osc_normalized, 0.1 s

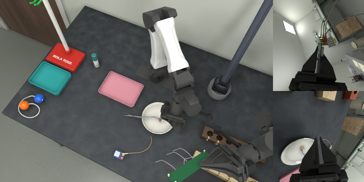R 294 -102 81, 55 -2 -83, 80 29 53, 10. L 435 -1 300, 76 -64 -3, 40 51 -76, 4. Camera 625 -123 1048, -39 -20 -90, -44 90 -1

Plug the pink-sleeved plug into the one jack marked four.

[-0.025, -0.065, -0.017, 0.003, 0.099, -0.042, 0.72, -0.026, -0.010, -0.005, 0.090, -0.062, 0.008, 1.00]
